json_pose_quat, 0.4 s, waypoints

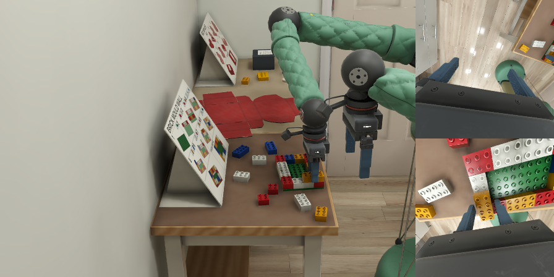R 578 208 46, 0 0 -100, 1 -100 0, 43. L 562 612 312, 0 0 -100, 0 -100 0, 110. Camera 870 1673 894, 2 -90 -43, -100 1 -6
{"right": {"position": [0.578, 0.208, 0.046], "rotation": [0.000, 1.000, 0.007, 0.001], "gripper": 0.043}, "left": {"position": [0.562, 0.612, 0.312], "rotation": [0.000, -1.000, -0.001, 0.001], "gripper": 0.110}}

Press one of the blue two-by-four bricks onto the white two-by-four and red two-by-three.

{"right": {"position": [0.602, 0.179, 0.080], "rotation": [-0.002, 0.998, 0.062, -0.002]}, "left": {"position": [0.561, 0.613, 0.311], "rotation": [0.001, -1.000, -0.001, 0.000]}}
